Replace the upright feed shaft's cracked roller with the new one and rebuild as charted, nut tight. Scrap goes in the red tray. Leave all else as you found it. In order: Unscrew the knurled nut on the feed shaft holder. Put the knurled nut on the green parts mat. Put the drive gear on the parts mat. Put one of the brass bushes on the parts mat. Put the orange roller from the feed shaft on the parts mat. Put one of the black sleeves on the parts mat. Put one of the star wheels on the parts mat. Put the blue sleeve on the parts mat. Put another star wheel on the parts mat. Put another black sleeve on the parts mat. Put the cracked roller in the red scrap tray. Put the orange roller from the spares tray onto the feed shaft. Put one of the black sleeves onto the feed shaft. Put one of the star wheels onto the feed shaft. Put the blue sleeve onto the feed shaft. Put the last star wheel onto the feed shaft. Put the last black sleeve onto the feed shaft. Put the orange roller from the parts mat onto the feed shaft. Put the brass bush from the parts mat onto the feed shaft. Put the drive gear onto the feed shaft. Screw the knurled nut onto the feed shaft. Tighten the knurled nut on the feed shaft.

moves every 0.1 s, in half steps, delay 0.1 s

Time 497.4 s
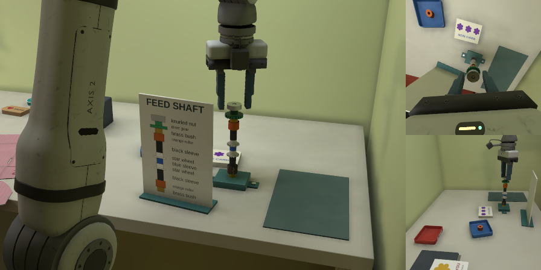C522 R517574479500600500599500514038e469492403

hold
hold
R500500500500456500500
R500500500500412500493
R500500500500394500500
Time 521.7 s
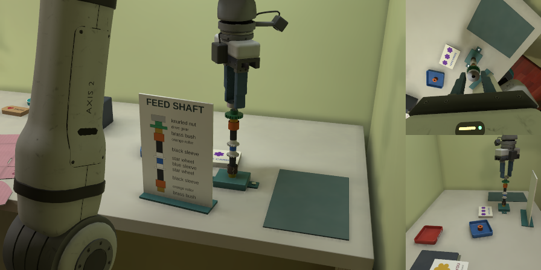C522 R517572479500600500527500404035e469492402

R498500501500614500500
R500500500500612500500
R501500497500612500500
R499500498500614500500
R500500500500614500500
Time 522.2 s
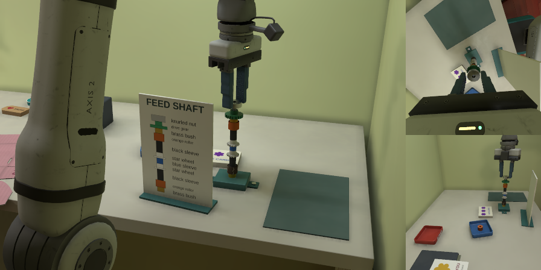C522 R517572479500600500430500429035e469492402

R500500500500614500500
R500500500500614500500
R500500500500612500500
R500500500500612500500
R500500500500614500500
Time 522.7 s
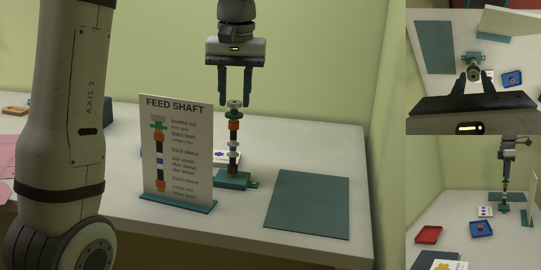C522 R517572479500600500404500526035e469492402

R500500500500614500500
R500500500500612500500
R500500500500612500500
R500500500500614500500
R500500500500614500500
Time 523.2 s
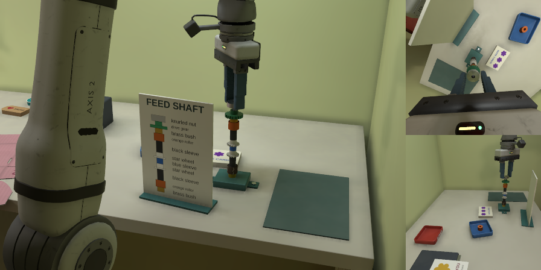C522 R517572479500600500475500597035e469492403

R500500500502614499500
R500500500502614499500
R500500500500612500500
R500500500500612500500
R500500500500614500500
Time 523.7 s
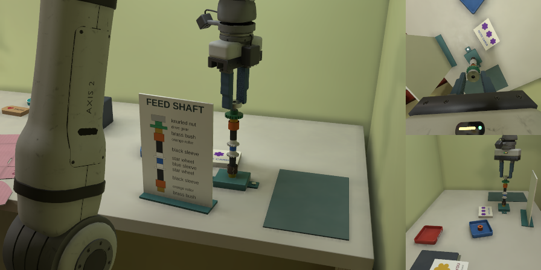C522 R517572479500600500572500569035e469492402

R499500498500614500500
R500500500500606500486
R500500500500566500500
R500500500500524500500
R500500500
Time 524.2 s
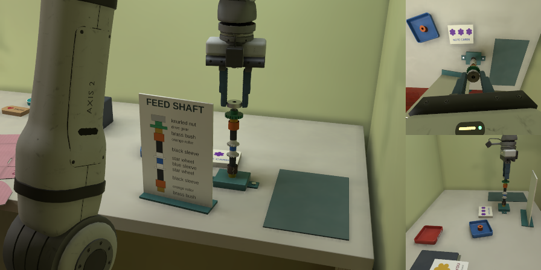C522 R517573479500600500599500484028e469492402

R500500500500492500500
R500500500500456500493
R500500500500416500500
R500500500500396500500
R500500500500394500500
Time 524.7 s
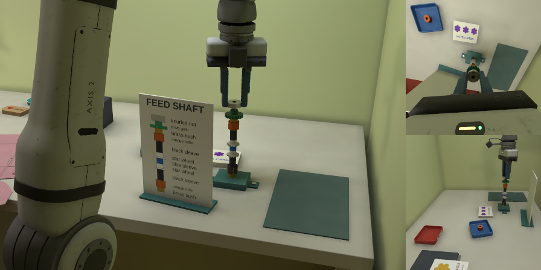C522 R517572479500600500599500514027e469492402

R500500500500394500500
R500500500500394500500
R500500500500394500500
R500500500500394500500
R500500500500392500500
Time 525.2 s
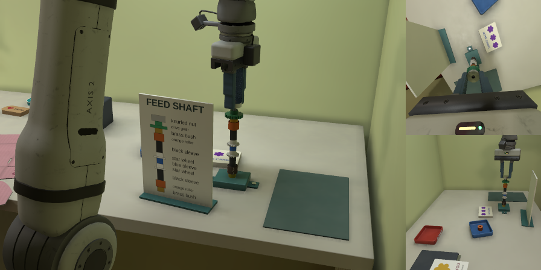C522 R517572479500600500542500591027e469492402

R500500500500392500500
R500500500500394500500
R500500500500394500500
R500500500500394500500
R501500502500394500500
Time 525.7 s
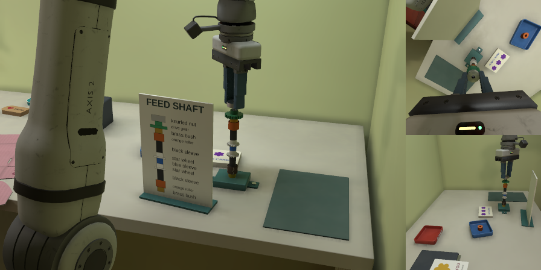C522 R517572479500600500447500585027e469492402

R501500502500394500500
R501500502500392500500
R501500502500392500500
R501500502500394500500
R501498502500394500500
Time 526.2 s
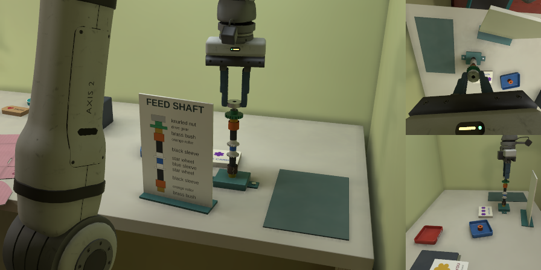C522 R517572478500600500400500501027e469492402

R500496500500400500500
R500496500500438500500
R500496500500478500500
hold
hold
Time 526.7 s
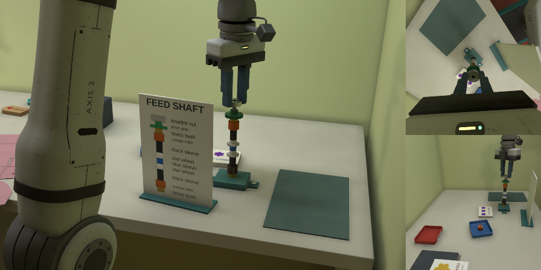C522 R517572479500600500421500439027e469492402

R500486500
R504476499
R527488486
R552512472500502500500
R564544457500504500500
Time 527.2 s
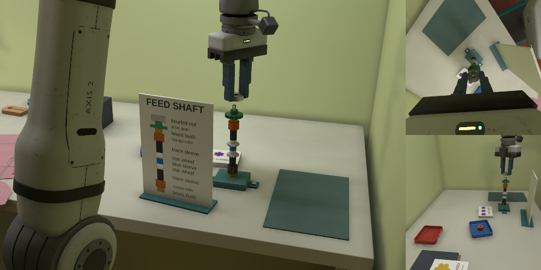C522 R519569478500600500421500439027e469492402

R559566444
R549574434499504498500
R541576429
R534576425500504500500
R528574421500504500500
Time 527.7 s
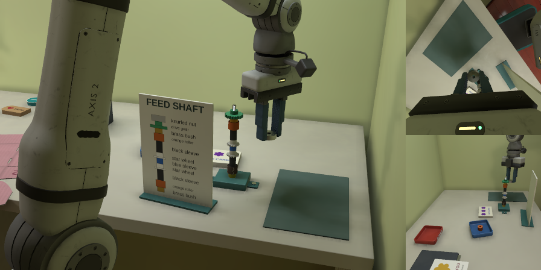C522 R534586463500600500419500441027e474492401

R523574420
R518572424499502498500
R513568440497504499500
R508560461
R504552480
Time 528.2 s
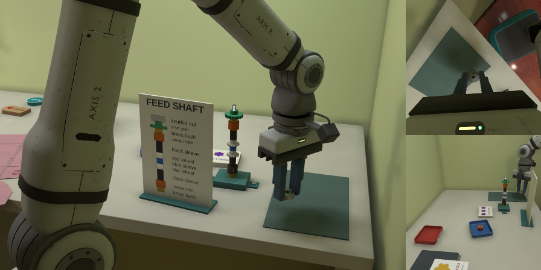C522 R540606443500600500417500444027e479493399

R503542490500500500500
R501526497
hold
hold
R500502500
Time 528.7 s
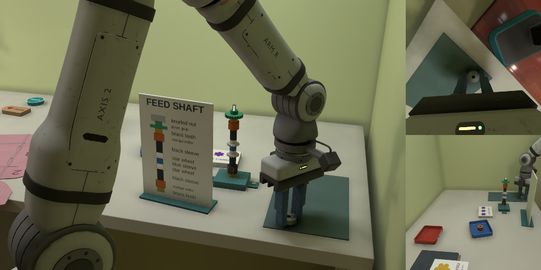C522 R541614440500600500417500444027e483494401

R500500500500500500513
hold
hold
hold
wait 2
R499474503
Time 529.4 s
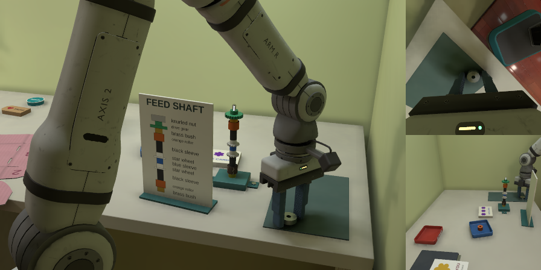C522 R541615440500600500417500444040e483494401

R501446508499500498520
R502432529491498492500
R501432552480496486500
R492434568475496483500
R482436572475496481500
